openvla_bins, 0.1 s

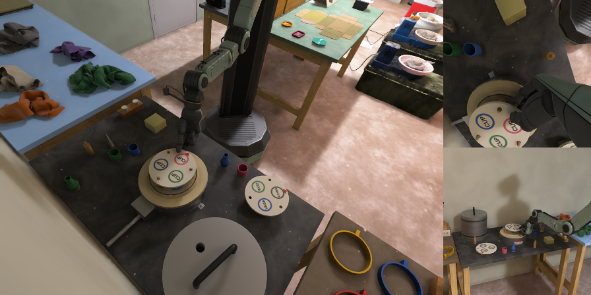R -159 8 866, -21 93 -30, 0 30 95, 4, tips 20 46 148, 32 68 151, 9 69 151, -14 52 68. Base. Camera 816, 8 -63 -78

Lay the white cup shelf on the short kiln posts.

128 128 128 128 128 128 10 128 127 128 128 128 128 128 129 128 128 128 128 128 128 128
